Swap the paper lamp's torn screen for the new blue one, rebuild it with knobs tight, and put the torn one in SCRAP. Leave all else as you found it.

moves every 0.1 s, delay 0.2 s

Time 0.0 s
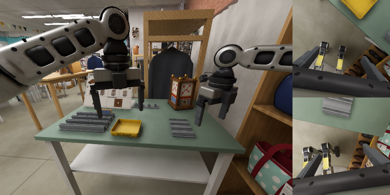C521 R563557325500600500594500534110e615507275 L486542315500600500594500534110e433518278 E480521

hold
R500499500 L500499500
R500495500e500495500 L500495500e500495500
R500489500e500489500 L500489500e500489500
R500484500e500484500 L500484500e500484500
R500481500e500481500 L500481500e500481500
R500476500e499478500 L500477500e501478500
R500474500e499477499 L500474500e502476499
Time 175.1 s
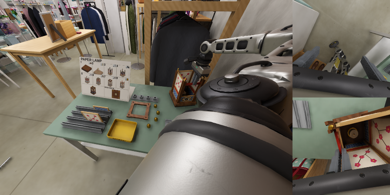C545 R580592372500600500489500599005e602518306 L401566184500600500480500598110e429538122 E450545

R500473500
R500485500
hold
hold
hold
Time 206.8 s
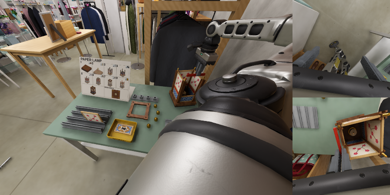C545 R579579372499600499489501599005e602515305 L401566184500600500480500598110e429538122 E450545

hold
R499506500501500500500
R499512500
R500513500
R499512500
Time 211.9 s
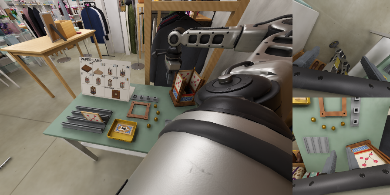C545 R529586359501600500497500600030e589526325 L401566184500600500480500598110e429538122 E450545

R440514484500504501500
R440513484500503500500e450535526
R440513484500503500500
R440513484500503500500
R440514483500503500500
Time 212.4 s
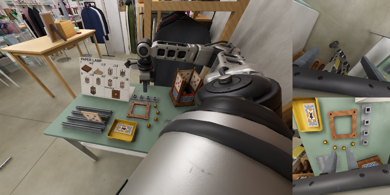C545 R497593351501600500503500600024e564545340 L401566184500600500480500598110e429538122 E450545

R440514484500503501500
R440514484500503501500
R440513484500503501500
R440514483501503500500
R440514484501503500500
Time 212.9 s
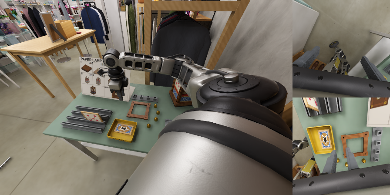C545 R465600342501600500510500600024e532557342 L401566184500600500480500598110e429538122 E450545

R440514484500503501500
R440513484500503501500
R447512486500502501500
R459509490501502501500
R475506495
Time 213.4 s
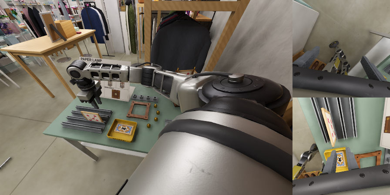C545 R430608333501600500516500599024e501559331 L401566184500600500480500598110e429538122 E450545

R489502499
R498501500
hold
hold
hold
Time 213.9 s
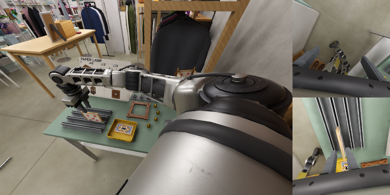C545 R423609331500600501517499599024e495558327 L401566184500600500480500598110e429538122 E450545

R501509501499500500500e501501500
R501517501e501503499
R500521501
R499520500
R500518500
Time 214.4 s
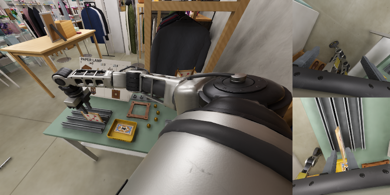C545 R424614332501600500517500599024e495560327 L401566184500600500480500598110e429538122 E450545

R500516500
R500510500
hold
hold
R500500501500500500476
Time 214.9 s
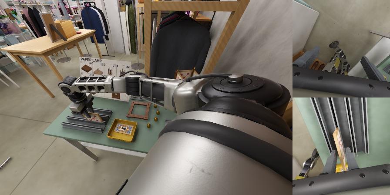C545 R424622332500600500517500599024e495562325 L401566184500600500480500598110e429538122 E450545

hold
R500499500
hold
R500498500
R500488500
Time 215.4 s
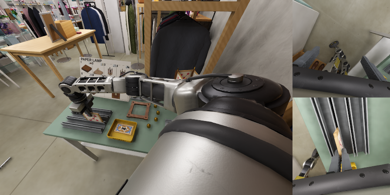C545 R424622332500600500517500599005e495562325 L401566184500600500480500598110e429538122 E450545

R500477500
R500474501
R500478501
R500487500
hold
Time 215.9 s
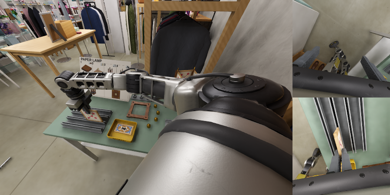C545 R424613332500600500517500599005e495559327 L401566184500600500480500598110e429538122 E450545

hold
R500500500
R503499500
R518492504500499500500
R535485510500498500500
R548478514500498500500
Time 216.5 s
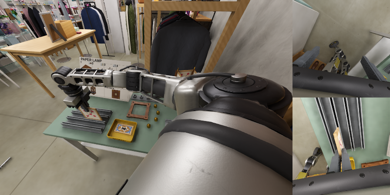C545 R425610332500600500516500599005e499559329 L401566184500600500480500598110e429538122 E450545

R555475515499497500500e552494526
R558474515499497499500e554490523
R558474515499497499500e554488518
R558474515500497499500
R558474516500497499500
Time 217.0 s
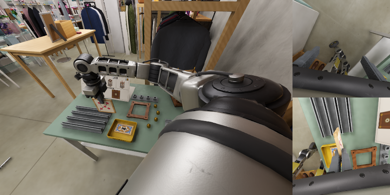C545 R455597340500600500511500599005e526555342 L401566184500600500480500598110e429538122 E450545

R558474516499497499500
R558474515499496500500
R558474515499496500500
R558474515500497499500
R558474516500497499500
